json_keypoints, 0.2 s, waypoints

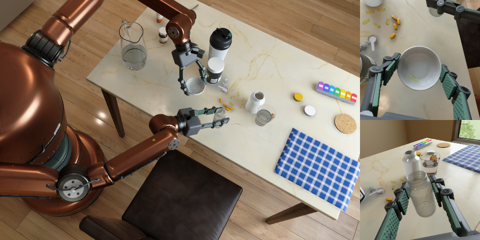R 708 454 112, 60 74 -30, 80 -58 16, 44. L 550 527 103, 48 -20 -85, -38 -92 0, 82. Camera 781 -117 1209, -17 39 -91, 86 50 6
{"right": {"points": [636.1, 364.7, 148.3, 682.3, 472.2, 106.6, 733.3, 435.4, 117.0]}, "left": {"points": [492.3, 550.8, 205.3, 530.7, 479.4, 103.1, 569.8, 573.8, 103.0]}}

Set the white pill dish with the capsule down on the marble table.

{"right": {"points": [645.2, 348.3, 100.3, 692.5, 458.8, 70.7, 740.4, 421.8, 71.3]}, "left": {"points": [484.9, 540.6, 168.3, 531.9, 476.8, 66.1, 558.4, 569.6, 65.9]}}
